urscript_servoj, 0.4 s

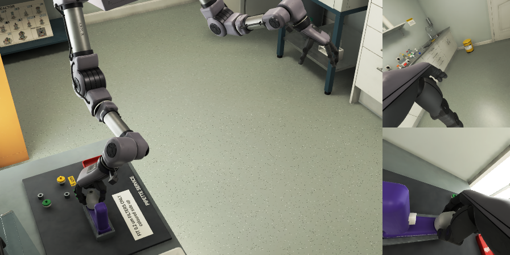R joints 21 10 58 -19 -103 129, 422 -457 849, 0 0 -100, -71 -71 0, 33, tips 15 24 124, 23 72 125, 5 71 125, -11 40 64, -27 37 58. L joints 19 20 99 3 -78 33, 577 429 1061, 13 -4 -99, -86 -50 -9, 96, tips 15 12 123, 26 -105 124, 5 -106 125, -16 -106 122, -40 -102 103. Torso joints 585. Base. Camera 1515 -968 1990, -61 52 -60, 66 75 -2
servoj([0.3643, 0.1780, 1.0083, -0.3284, -1.7986, 2.2489]) # right
rq_move(168) # right
set_thumb([0.015, 0.024, 0.124]) # right
set_index([0.023, 0.072, 0.125]) # right
set_middle([0.005, 0.071, 0.125]) # right
set_ring([-0.011, 0.040, 0.064]) # right
set_little([-0.027, 0.037, 0.058]) # right
servoj([0.3231, 0.3572, 1.7255, 0.0594, -1.3623, 0.5696]) # left
rq_move(0) # left
set_thumb([0.015, 0.012, 0.123]) # left
set_index([0.026, -0.105, 0.124]) # left
set_middle([0.005, -0.106, 0.125]) # left
set_ring([-0.016, -0.106, 0.122]) # left
set_little([-0.040, -0.102, 0.103]) # left
set_torso([0.585])
set_base([0.000, 0.000, 0.0000])

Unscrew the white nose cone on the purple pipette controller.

servoj([0.2296, 0.1666, 1.1849, -0.4451, -1.6459, 1.9278]) # right
rq_move(210) # right
set_thumb([0.020, 0.066, 0.106]) # right
set_index([0.021, 0.047, 0.117]) # right
set_middle([0.005, 0.048, 0.116]) # right
set_ring([-0.011, 0.040, 0.059]) # right
set_little([-0.027, 0.037, 0.055]) # right
servoj([0.3240, 0.3565, 1.7248, 0.0589, -1.3622, 0.5693]) # left
set_base([0.000, 0.000, -0.0001])
